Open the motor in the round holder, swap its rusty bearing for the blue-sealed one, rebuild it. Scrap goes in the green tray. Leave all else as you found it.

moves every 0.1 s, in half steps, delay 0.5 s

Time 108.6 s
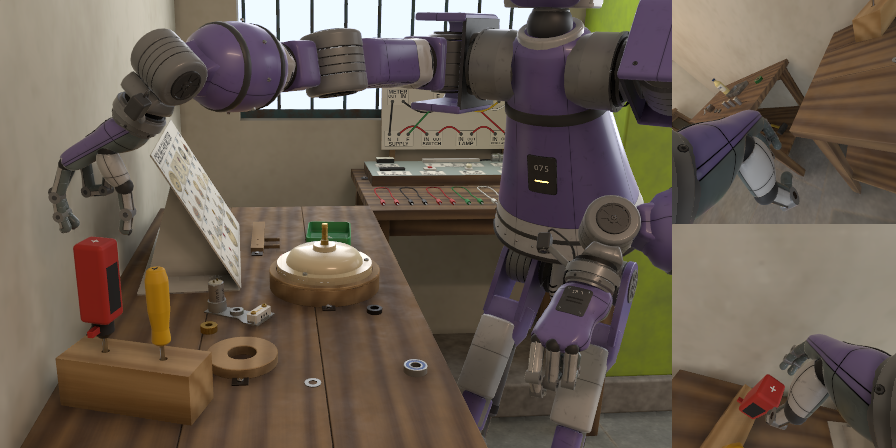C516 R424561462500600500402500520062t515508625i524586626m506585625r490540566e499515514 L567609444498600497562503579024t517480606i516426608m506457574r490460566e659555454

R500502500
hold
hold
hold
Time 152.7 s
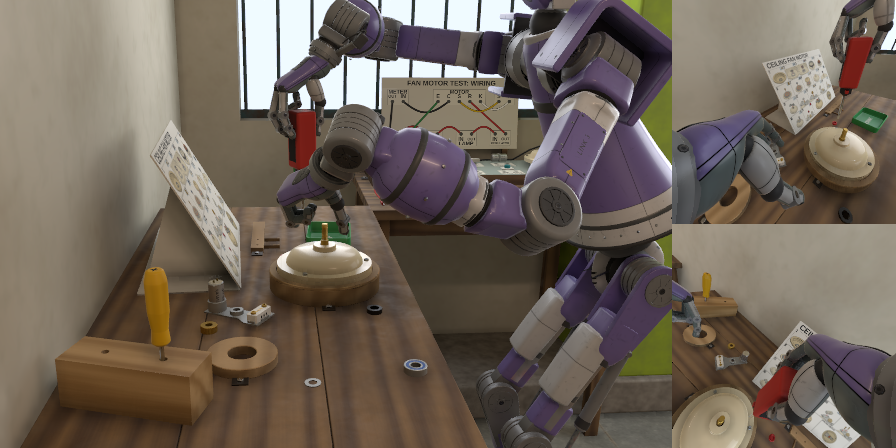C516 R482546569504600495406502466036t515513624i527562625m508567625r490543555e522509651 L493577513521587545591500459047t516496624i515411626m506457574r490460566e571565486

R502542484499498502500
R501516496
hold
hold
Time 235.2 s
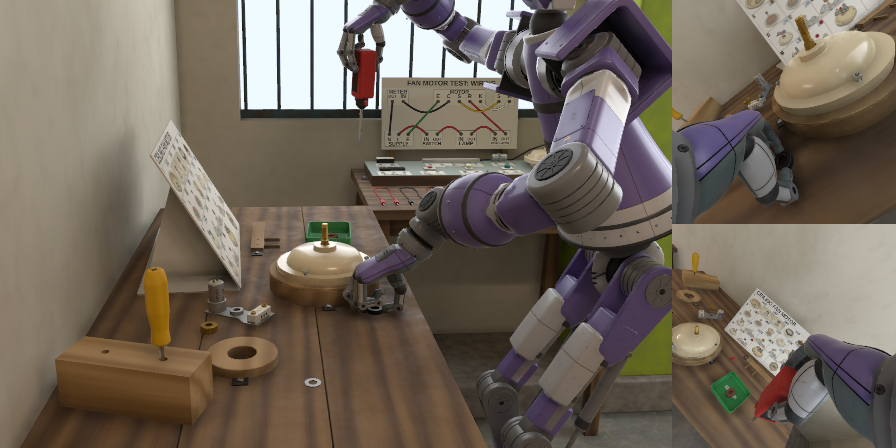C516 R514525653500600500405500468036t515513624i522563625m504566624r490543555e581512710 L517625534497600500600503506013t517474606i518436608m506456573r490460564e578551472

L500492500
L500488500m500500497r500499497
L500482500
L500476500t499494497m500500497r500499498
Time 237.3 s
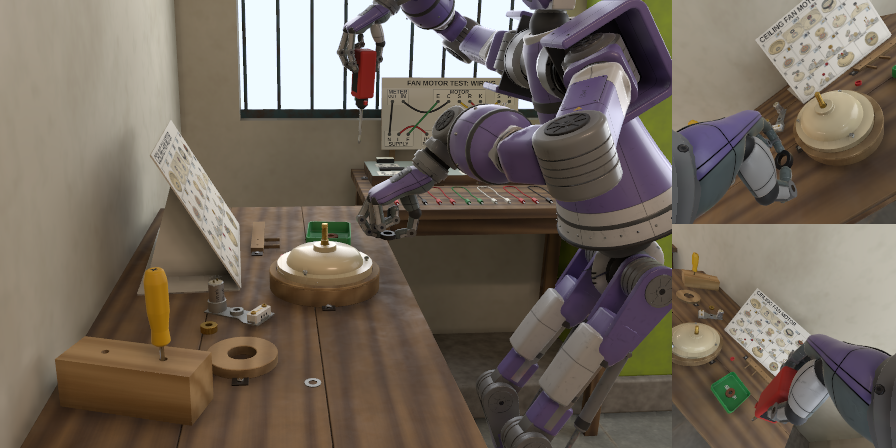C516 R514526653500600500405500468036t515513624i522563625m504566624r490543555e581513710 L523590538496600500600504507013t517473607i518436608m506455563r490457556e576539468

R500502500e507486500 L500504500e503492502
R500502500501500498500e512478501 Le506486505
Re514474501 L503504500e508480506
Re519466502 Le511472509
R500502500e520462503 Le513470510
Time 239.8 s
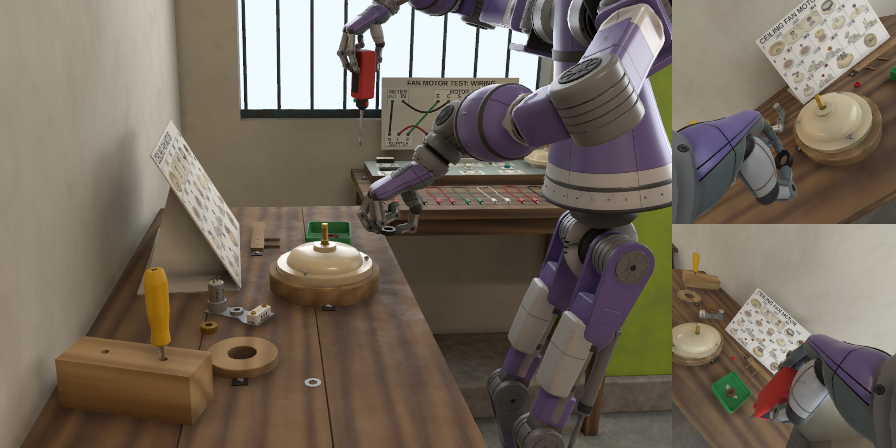C516 R514526653500600500405500468035t509513624i526561625m508567625r490543555e591493710 L523588538497600500600503507013t517473607i518435608m506455563r490456556e583522474

L408516560500500500500e434510573
Rt507543486i497479491 L413522541e451508561
L422526529e464510550
L446518514
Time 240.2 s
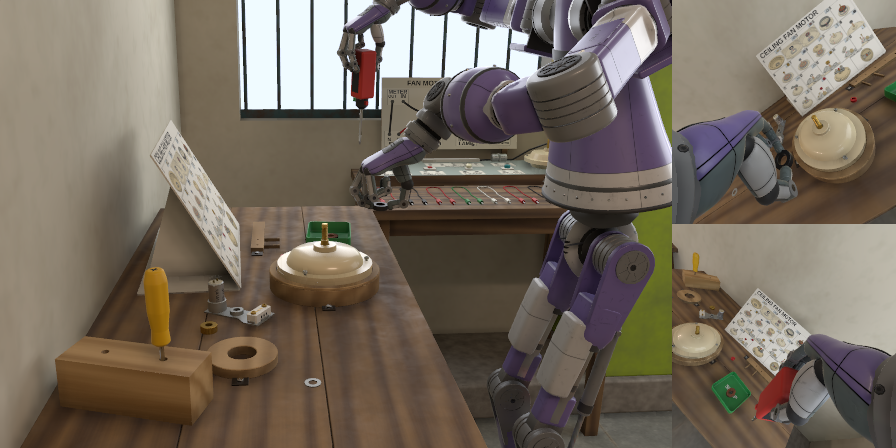C516 R514526653500600500405500468036t512513624i523563626m506567624r490543555e591493710 L516580550497600500600503507013t517473607i518435608m506455563r490456556e571523482

L476508504
hold
hold
hold
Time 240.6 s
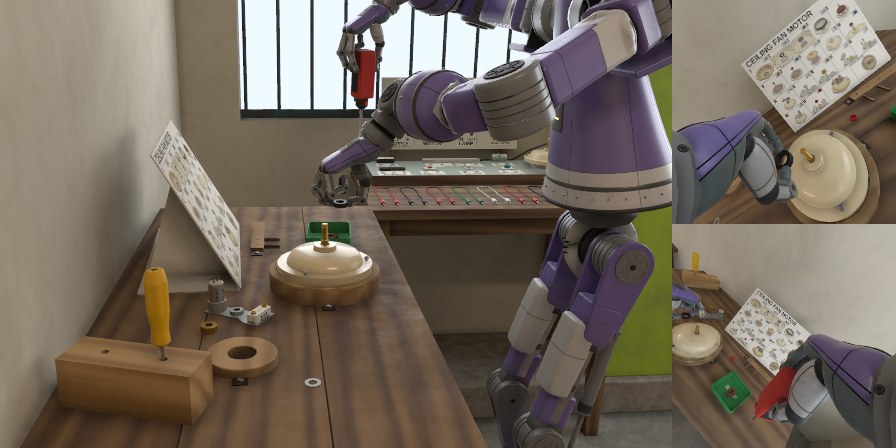C516 R513526653500600500405500468036t515513624i523563626m505566624r490543555e591493710 L498584560498600499600502507013t517473607i518435608m506455563r490456556e560525496

hold
hold
L501520511
L501538521
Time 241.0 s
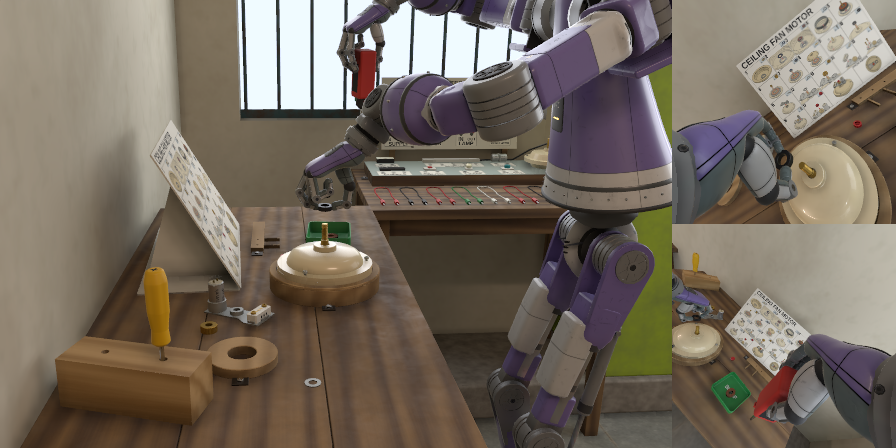C516 R514525653500600500405500468036t516513624i523563626m505566624r490543555e591493710 L495585561497600500600503507013t517473607i518435608m506455563r490456556e559526498

L503542520
L500534510
L499532502
L500532500
L501532498
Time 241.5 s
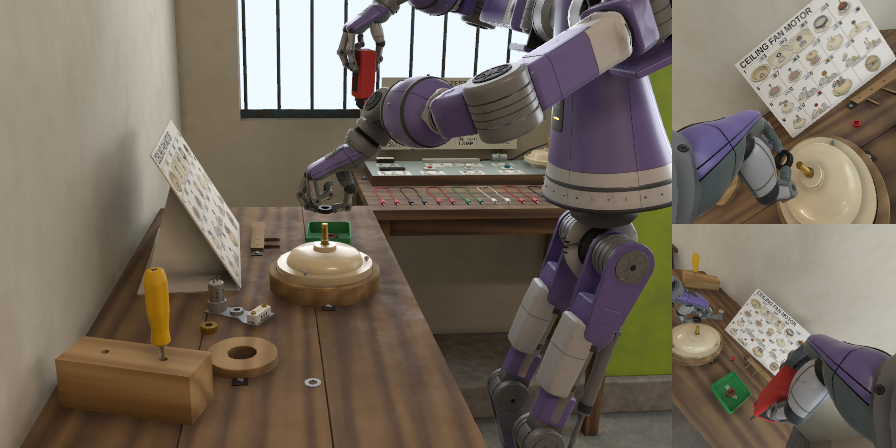C516 R514525653500600500405500468036t516513624i523563626m505566624r490543555e591493710 L495589563497600500600503507013t517473607i518435608m506455563r490456556e559528500

L502532501
L500522500
L500512500e498500503
L500506500
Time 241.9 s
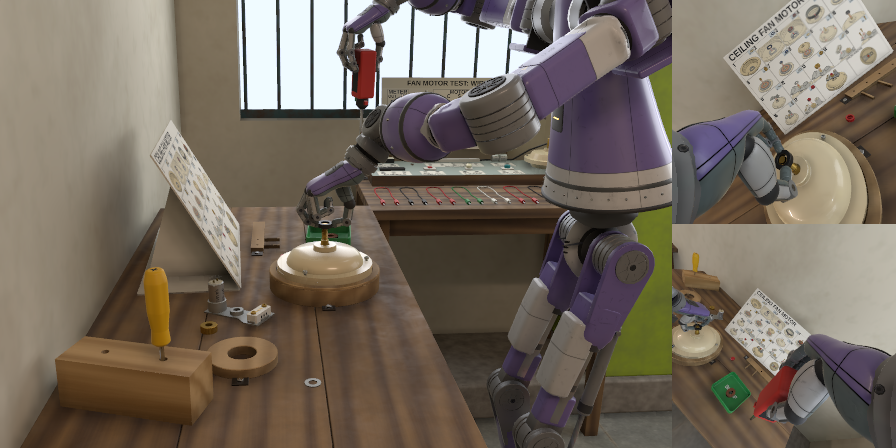C516 R514525653500600500405500468036t516513624i523563626m505566624r490543555e591493710 L495596564497600500600503507013t517473607i518435608m506455563r490456556e559532502

L500506500
L500508500
L500506500
hold
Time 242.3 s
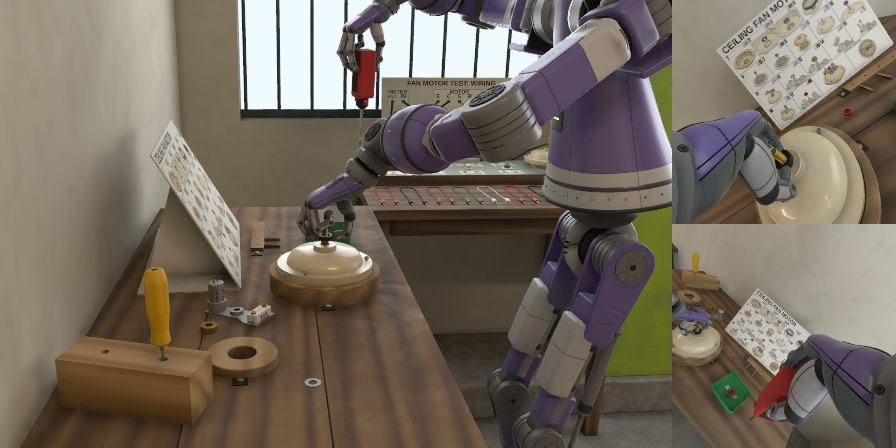C516 R514525653500600500405500468036t516513624i523563626m505566624r490543555e591493710 L495601564497600500600503507013t517473607i518435608m506455563r490456556e560534503

hold
L502502501
L500504500
L500504500
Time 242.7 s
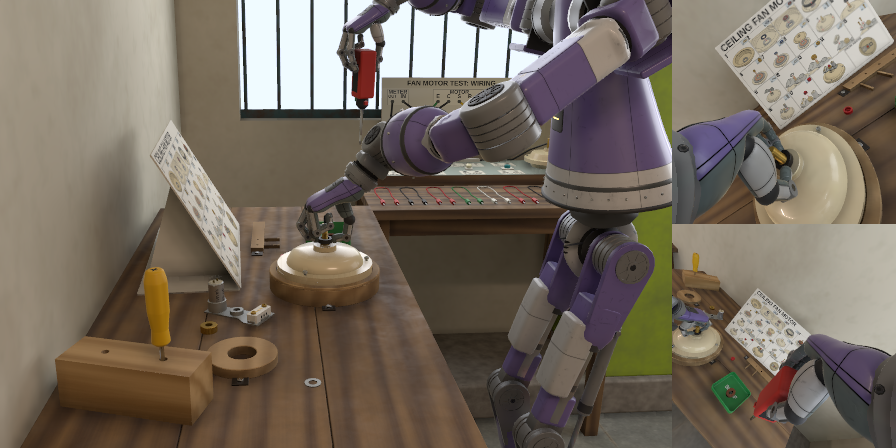C516 R514525653500600500405500468036t516513624i523563626m505566624r490543555e591493710 L495602564497600500600503507013t517473607i518435608m506455563r490456556e560534504

hold
hold
Lt500495498i501507498
Lt500498499i500503499
Lt500501500i500499500
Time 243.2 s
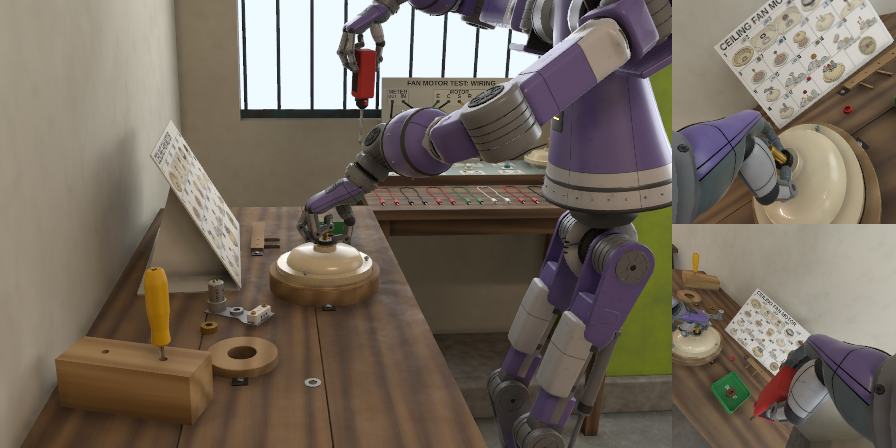C516 R514525653500600500405500468036t516513624i523563626m505566624r490543555e591493710 L495603564497600500600503507013t517473607i518435608m506455563r490456556e560534504

Lt500502500
Lt500503500i500498500
Lt500503500i500498500
Lt499505499i499494499m500500502r500501502
Li499492499m500500505r500501505
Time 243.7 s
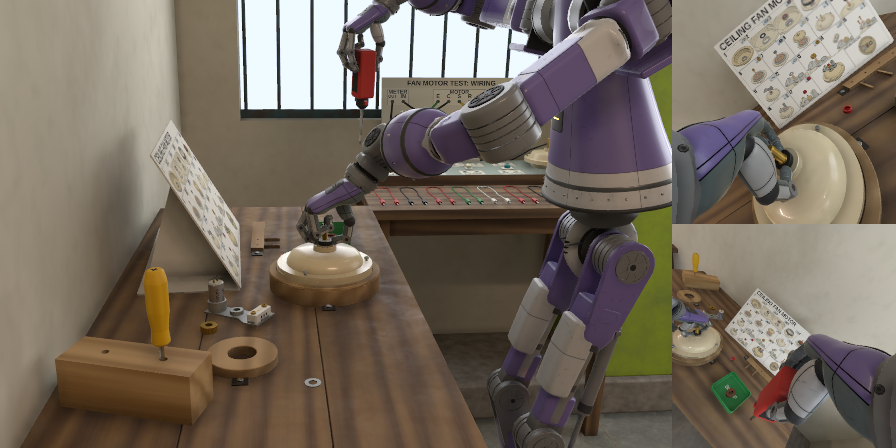C516 R514525653500600500405500468036t516513624i523563626m505566624r490543555e591493710 L495603564497600500600503507013t517473607i517435609m506455563r490456556e560534504

Lt499503500i499495499m500501506r500501505
Lm500501510r500501505
L500494500m500500509r500501505
L500466500m500500507r500501504
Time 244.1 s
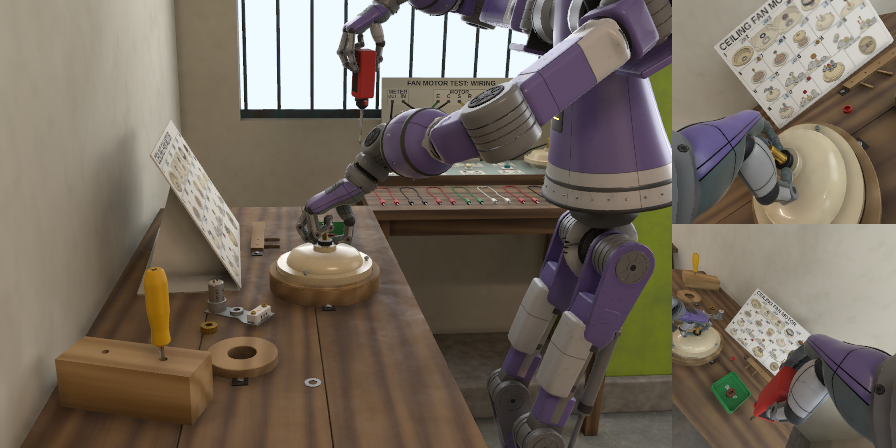C516 R514525653500600500405500468036t516513624i523563626m505566624r490543555e591493710 L495603564497600500600503507018t517476607i517432609m506455563r490456556e560534504

L500436500m500499506r500501503
Rt503543486m500482491 L500424500r500501502
L500430500m499500500e490464487
L500456500m500501496
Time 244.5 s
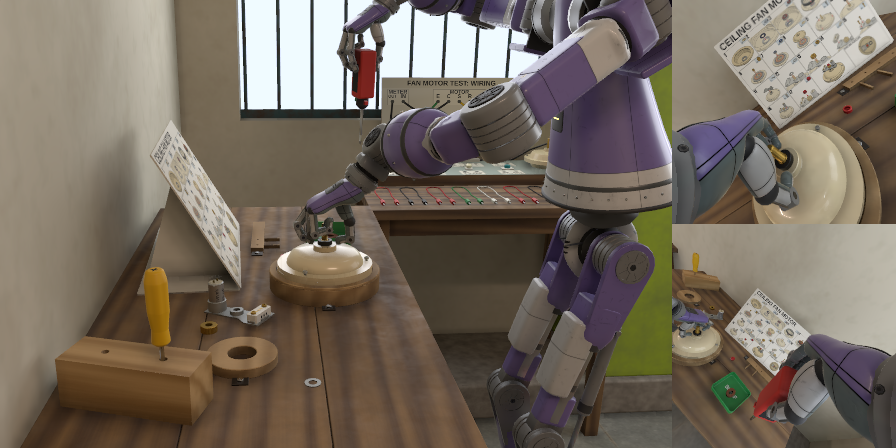C516 R514525653500600500405500468036t516513624i523563626m505566624r490543555e591493710 L495603564497600500600503507024t516480607i516426608m506457573r490458563e560534504

hold
R500500500
Lm500500499
L500498500
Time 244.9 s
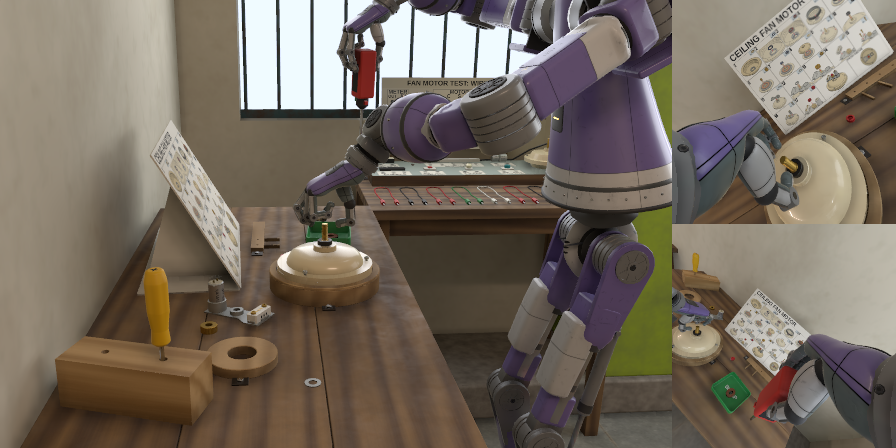C516 R514525653500600500405500468036t516513624i523563626m506566624r490543555e591493710 L495591564496600500600504507024t516480607i516426608m506456579r490460566e558529501

R500506500 L500496500
R498516499501500498500e493516500 L500496500e492508494
R498526499e489530501 L498496499e484518488
R500534500501500496500e489540501 Le479528484
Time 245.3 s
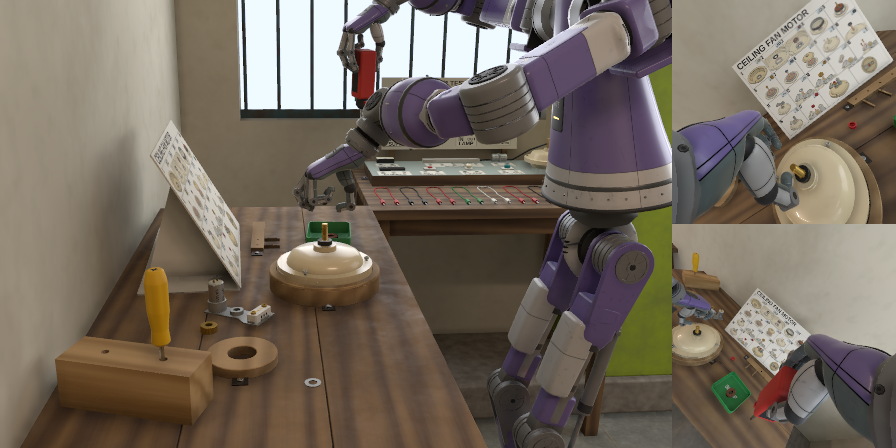C516 R513525653500600500405500468036t516513624i523563626m506566624r490543555e591493710 L495587564497600500600503507024t516480607i516426608m506457575r490460566e558527500

R500528500e495540504 L497490500500500503500e477528484
R502532501e498540503 Le478532486
R502536501e499542502 Le477538487
R500534500e500540503 L498496499e477536490
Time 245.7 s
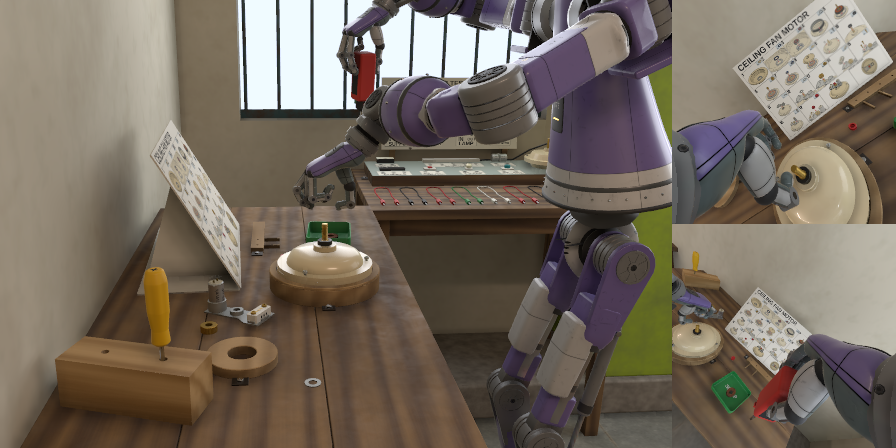C516 R513530653501600500405501468036t516513624i523563626m506566624r490543555e590496710 L495587564498600500600502507024t516480607i516426608m506457574r490460566e556529499

R500532500500500503500e502536501 Le478534493
R501530498e504532501 L500500500e479532494
R503524500e504524501 L500500500e482528497
R503520500e504516501 Le486522499
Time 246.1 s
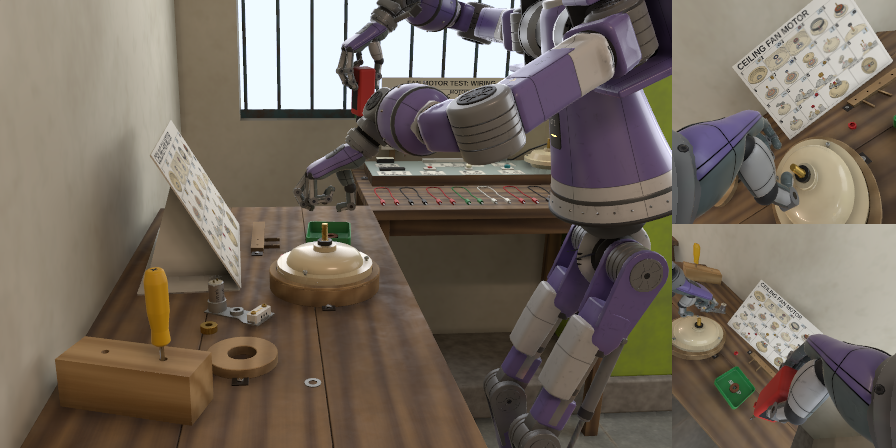C516 R513538653502600500405502468036t516513624i523563626m506566624r490543555e589504711 L495586564496600500600504507024t516480607i516426608m506457574r490460566e552536496

R500510500499500502500e506506499 L500502500
hold
R500498500
hold
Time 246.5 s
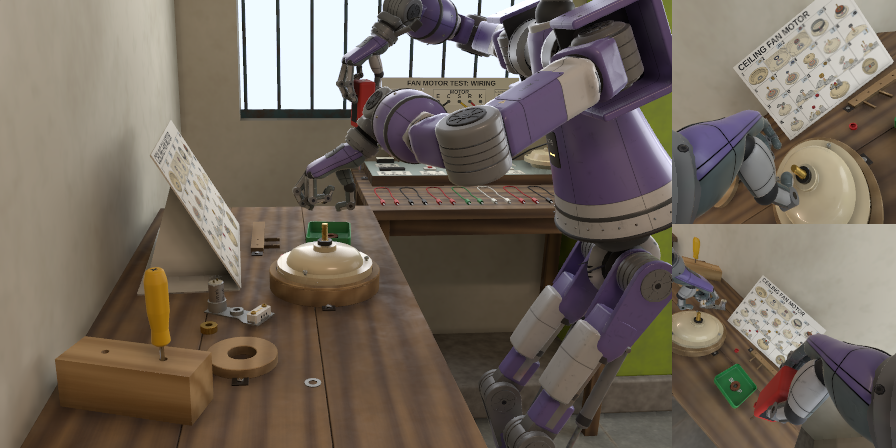C516 R514544653501600500405501468036t516513624i523563626m506566624r490543555e590511711 L495587564496600500600504507024t516480607i516426608m506457574r490460566e548543495

hold
hold
hold
L500500500t501500501i500499503
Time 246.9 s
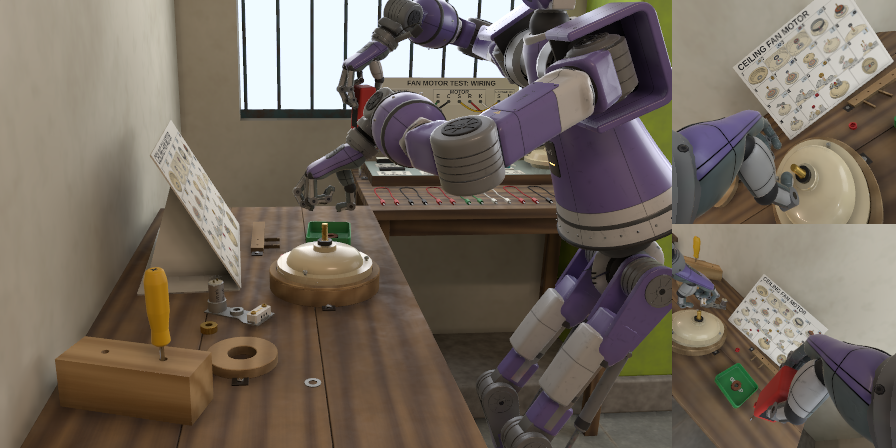C516 R514545653500600500405500468036t516513624i523563626m506566624r490543555e590512711 L495587564496600500600504507024t516480607i516426608m506457574r490460566e547545494

Lt501505509i498492511
Lt501516516i498480516
Lt499527515i499473512
Lt501526508i501479505
Lt499517501i501488500
Lt498508499
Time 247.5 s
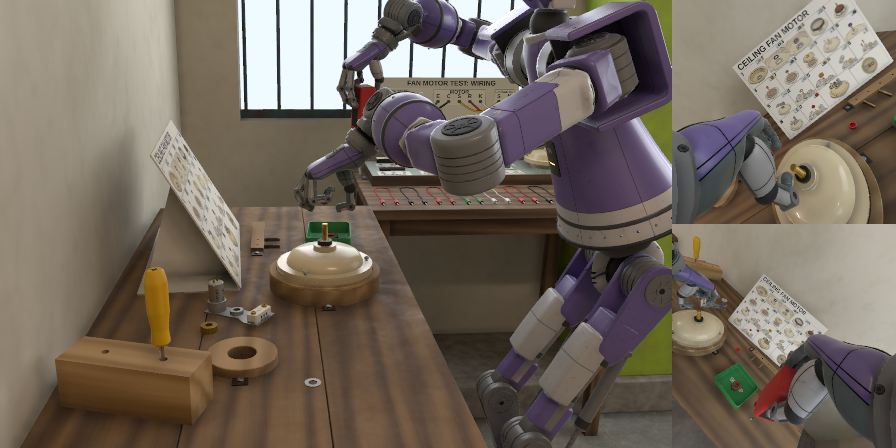C516 R514545653500600500405500468036t516513624i523563626m506566624r490543555e590512711 L495587564496600500600504507026t517481609i516424612m506457574r490460566e547545494

Li500499500
Lt498498500i500501500
R495500481500498500500 L496496502506504495500t500489502i500506502
R485502451500494500500 L491486505515512487500t500485502i500511502
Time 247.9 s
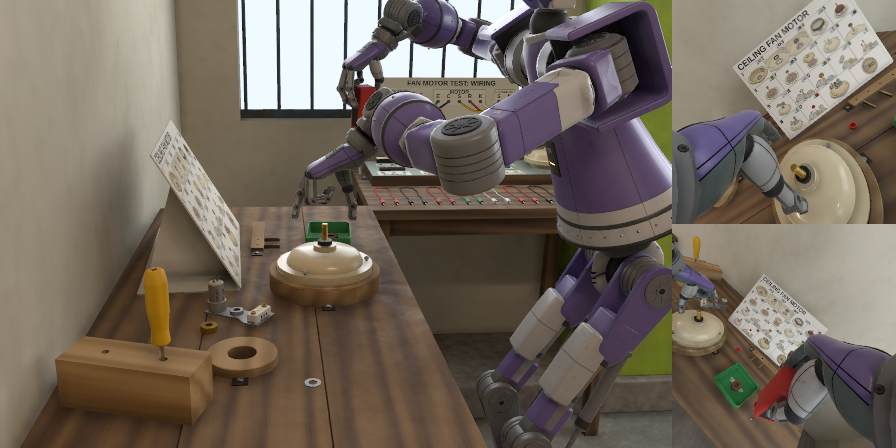C516 R514545653500600500405500468036t516513624i523563626m506566624r490543555e590512711 L495587564496600500600504507070t517511624i515394624m506457574r490460566e547545494

R477506419498492499500 L485478503522516484500t500487501
R470508401498490499500 L482474504525518481500
R468508397497490500500 L484476505526518482500i500503500
R468508394496488499500 L484474505526518482500t500505498i500503500
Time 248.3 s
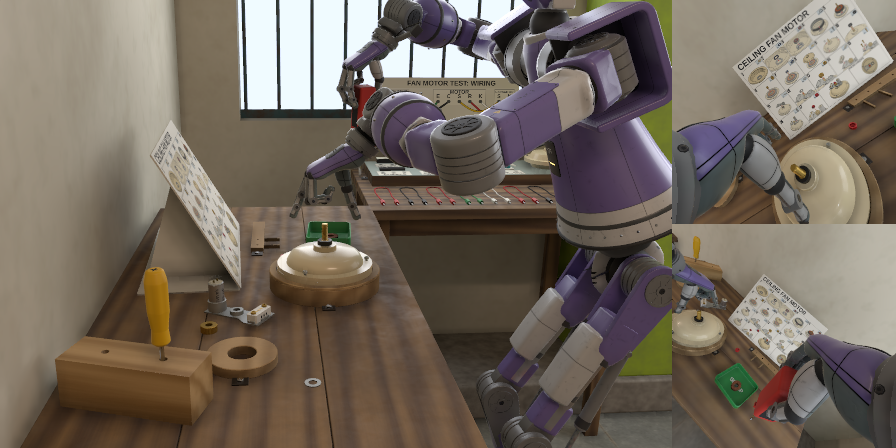C516 R513545652500600500406500467036t516513624i523563626m506566624r490543555e589513711 L495587565498600501600502506069t515510623i515396624m506457574r490460566e547544494

R469508396497488498500 L485476506525518484500t500501499
R469508393498488499500t504544486i497479492m499482492 L484474508526518482500t500499500i500499500
R471508394497488500500 L482478507526518482500t500492500i500503500m500500499r500500499
R471508394497488500500 L482478507526518482500t500499500i500501500m501500500r500501500
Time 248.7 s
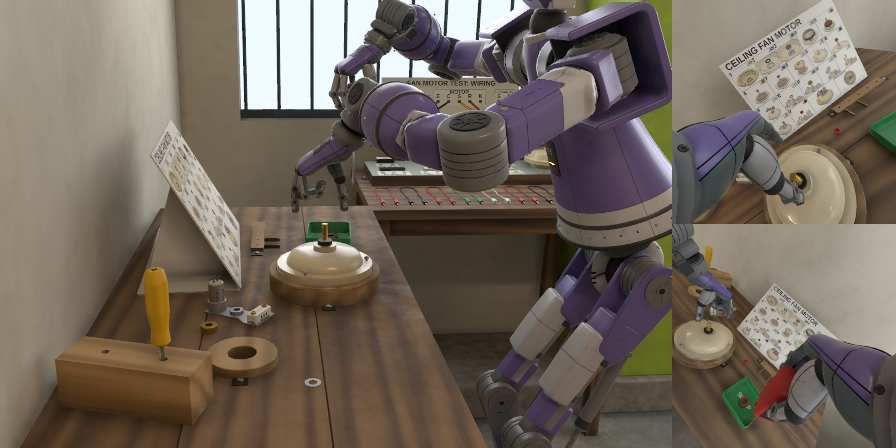C516 R508547633501600498408500461036t516513624i523563626m506566624r490543555e565528704 L492582567512598517599490493050t515496625i515406626m506457574r490460566e549542491

R469508396496488499500 L484478508525518484500t500496500i500503500m500500499r500500499
R469508396496490499500 L484476508523516483500t500503500i500500499m500500501r500500501
R474508406497490500500 L484478508525516481500
R477506419497492500500 L484478508526518482500
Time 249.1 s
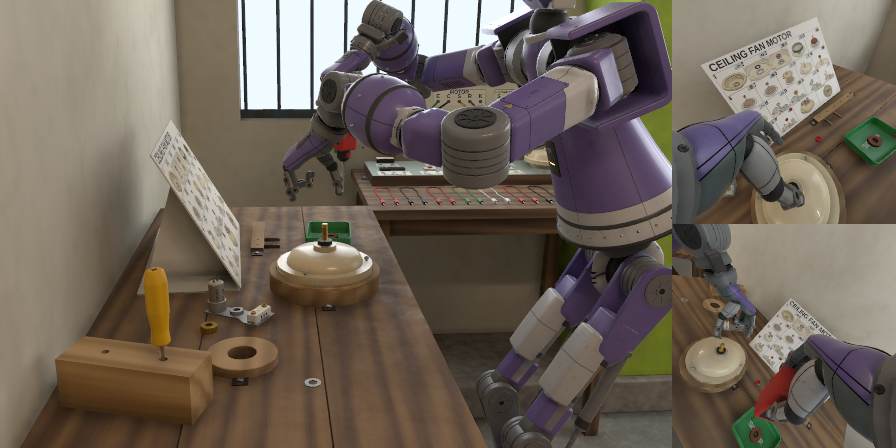C516 R501550608503600496412500452036t516514624i523563626m506566624r490543555e544536687 L489576569529590534595479475047t515494624i515409626m506457574r490460566e548541490

R485504448497494500500 L484480508526518482500
R494500478 L485478509523518483500
R498498499 L484478511523518483500
L484478511526518482500
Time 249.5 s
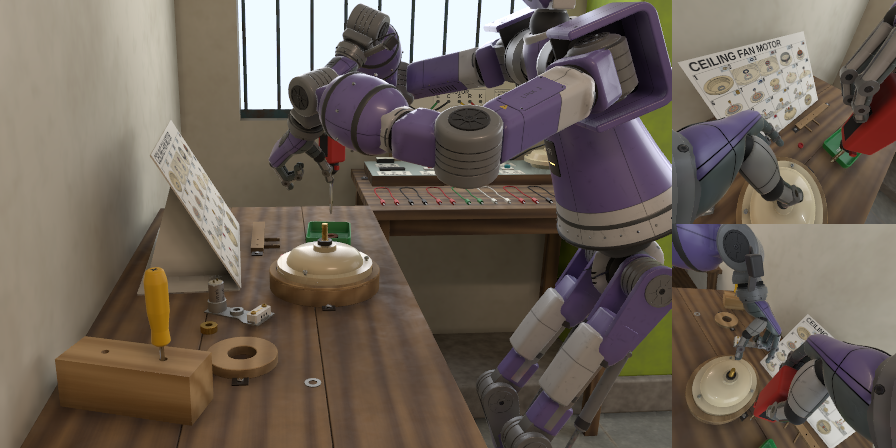C516 R495551590504600495416500446036t516514624i523563626m506566624r490543555e532538670 L486571571543580543588474461047t515495625i515410625m506457574r490460566e545541495

L484480511525518481500
L485480509523516483500
L488484509517512488500
hold
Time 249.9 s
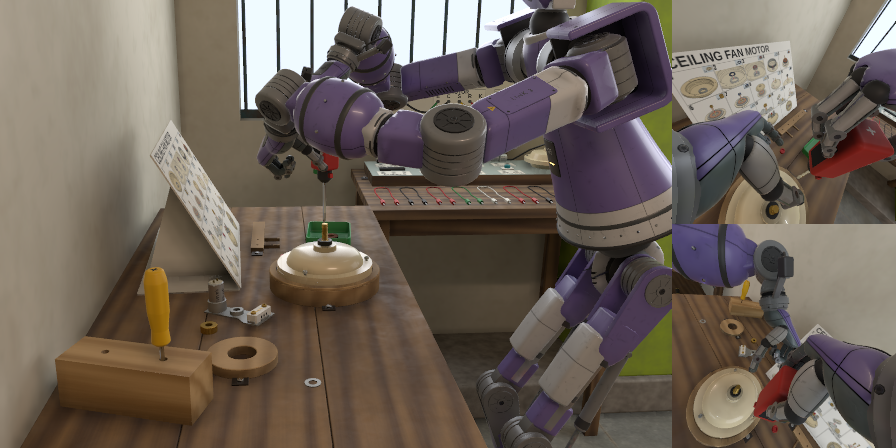C516 R493552583504600494417500444036t516514624i523563626m506566624r490543555e529538664 L483566572558565550579472445049t515496625i515410625m506457575r490460566e540542503

L500498500
L501500498500500500500
hold
hold
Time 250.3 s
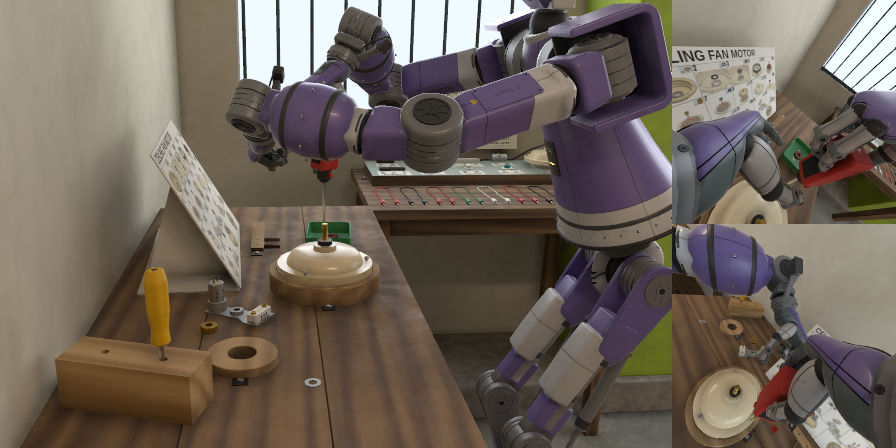C516 R493552583504600494417500444036t516514624i523563626m506566624r490543555e529538664 L481561575570549552568473432049t515496624i515410625m506457575r490460567e535539515

hold
hold
L517512518
L534524534
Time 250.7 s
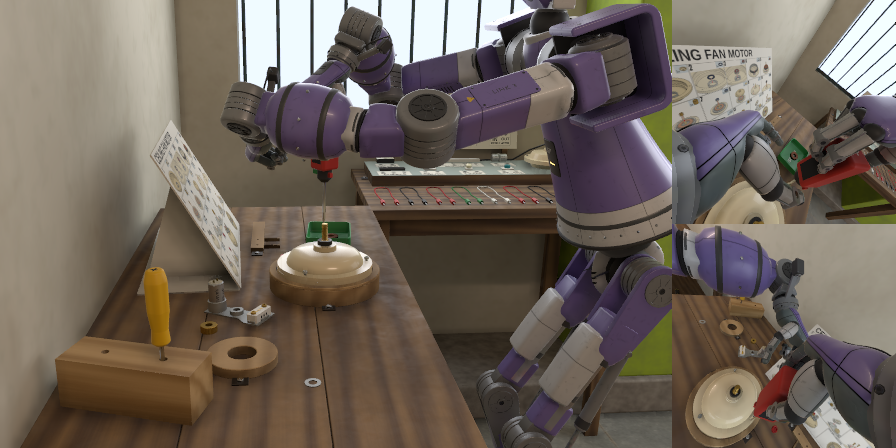C516 R493552583504600494417500444036t516514624i523563626m506566624r490543555e529538664 L481561574571548552568473431049t515496625i515410625m506457575r490460567e534539516

L543530539
L540526533
L536524528e517524481
L531522522e515520481
L519512512
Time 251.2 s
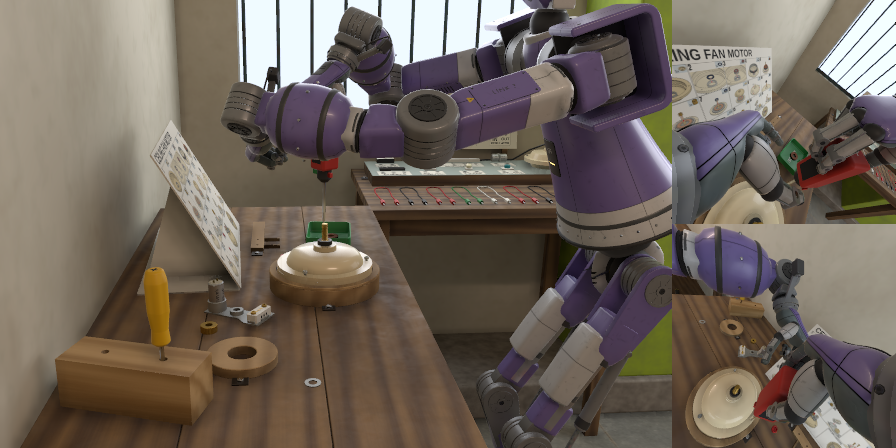C516 R493552583504600494417500444036t516514624i523563626m506566624r490543555e529538664 L484564578571548551568473431049t515496624i515410625m506457575r490460567e536542514

hold
L500498500
Rt505543486
Lt500498500i500505501
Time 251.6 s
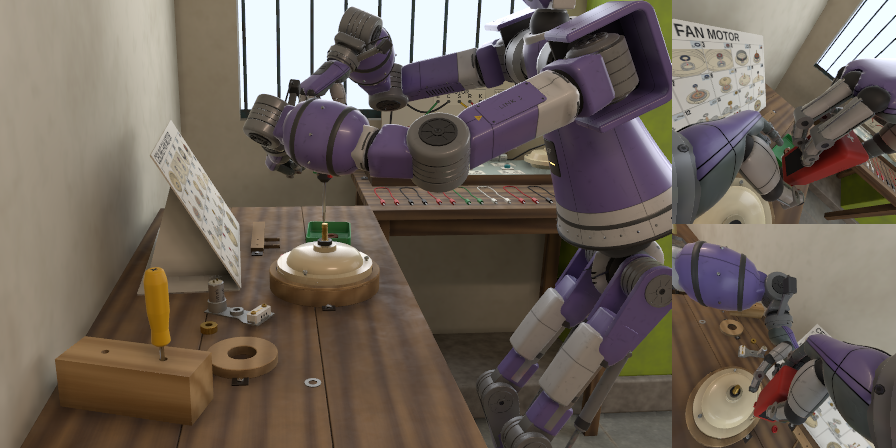C516 R493552583504600494417500444036t516514624i523563626m506566624r490543555e529538664 L492569584571548552568473432049t515496624i515410625m506457575r490460567e540548510

L499500502t500496500i500507501
Lt500496500
L499500502t500496500i500504500
L499500502t500496500i500504500
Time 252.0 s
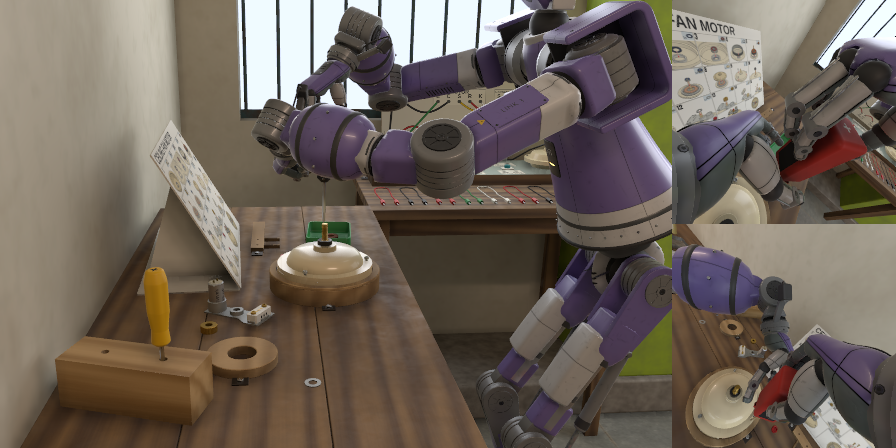C516 R493552583504600494417500444036t517514624i523563626m506566624r490543555e529538664 L493569585571548552568473432049t515496624i515410625m506457575r490460567e540549509

Lt500496500
Lt500496500i500504500
Lt500496500i500505500
Lt500496500
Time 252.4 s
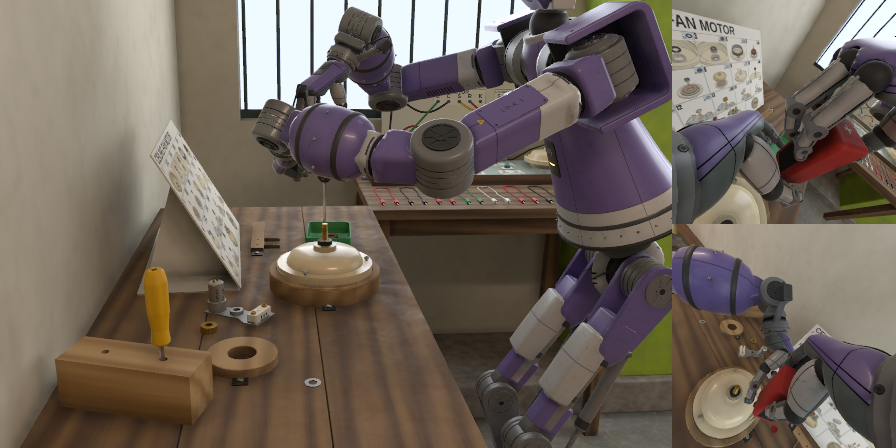C516 R493552583504600494417500444036t518513624i523564626m506565624r490543555e529538664 L492569585571548552568473432042t515493624i515416626m506457575r490460567e540549509

Rt502543486 Lt500499500i500501500
L501500498t500492500i500508499m500500498r500500498
L502500497t501484498i502516497m500500497r500500497
L504500495t501480497i502521496
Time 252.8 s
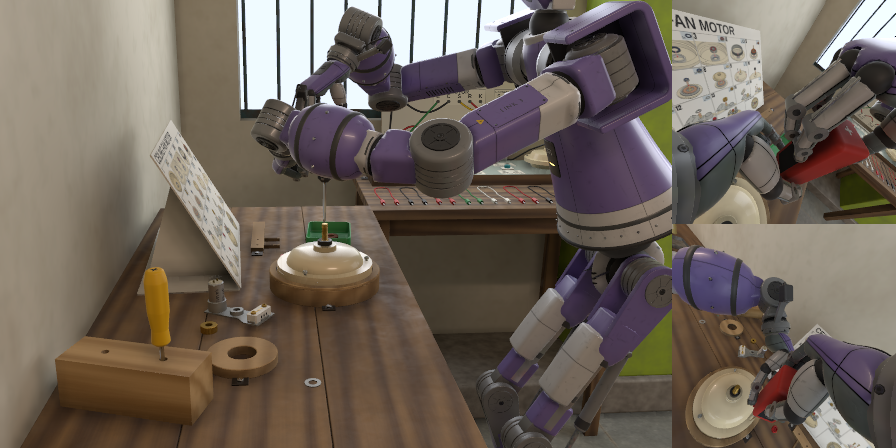C516 R493552583504600494417500444036t518513624i523564626m506565624r490543555e529538664 L492569585571548552568473432035t515489625i515421626m506457575r490460567e540549510

L504500495i502518496m500500497r500500497
L502500497t501479496i502518496m500500497r500500497
Lm500500497
Li502519496m500500497r500500497
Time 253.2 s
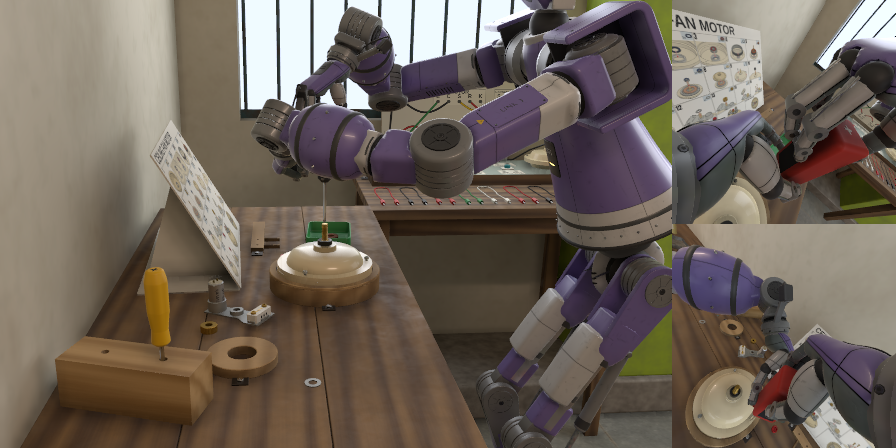C516 R493552583504600494417500444036t518513624i523564626m506566624r490543555e529538664 L492569585571548552568473432031t515486625i515424625m506456573r490460565e540549509

Lm500500497
Lm500500497r500499497
hold
Rt501543486i498479492 Lm500500497r500499498
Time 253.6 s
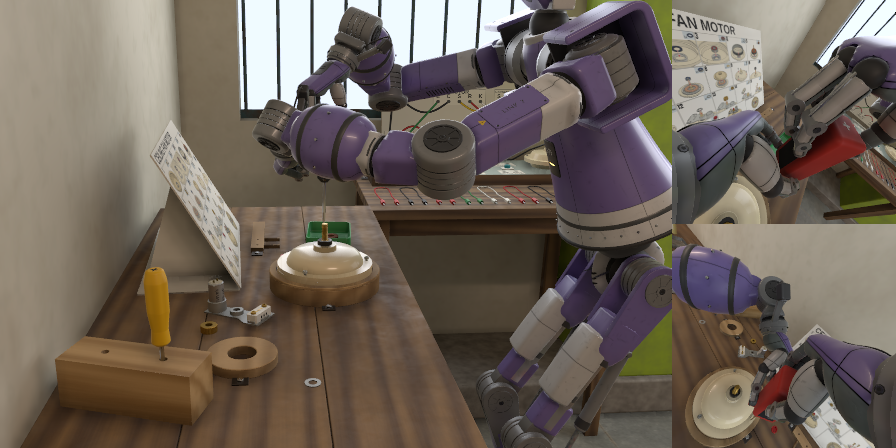C516 R493552583504600493417499444036t518513624i523564626m506566624r490543555e529538664 L493569584571548552568473432025t516482624i516428625m506456569r490460561e541549508

Lt501485497i501514497m500500498
Lt500495499i500505499m500499500r500501500
Ri496482493m498481491 Lt500501500i500499500m500500502r500501501
Lt500501500i501498500
Lt500501500i501498500r500500501
